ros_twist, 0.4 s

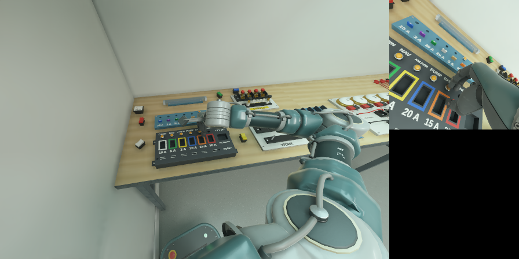R 458 -224 64, 1 0 -100, 97 -26 1, 22, tips 15 28 124, 23 64 125, 7 65 125, -10 40 66, -21 39 60. Base. Camera 123 -36 516, 60 -27 -75, -41 -91 0

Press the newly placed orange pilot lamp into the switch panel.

twist: {linear: {x: -0.001, y: 0.001, z: -0.035}, angular: {x: 0.00, y: 0.00, z: 0.00}}
gripper: {position: 0.023}
thumb: {thumb_x: 0.000, thumb_y: 0.000, thumb_z: 0.000}
index: {index_x: 0.001, index_y: 0.005, index_z: 0.003}
middle: {middle_x: 0.000, middle_y: 0.000, middle_z: 0.000}
ring: {ring_x: 0.000, ring_y: 0.000, ring_z: 0.000}
little: {little_x: 0.000, little_y: 0.000, little_z: 0.000}
cmd_vel: {linear: {x: 0.000, y: 0.000}, angular: {z: 0.000}}
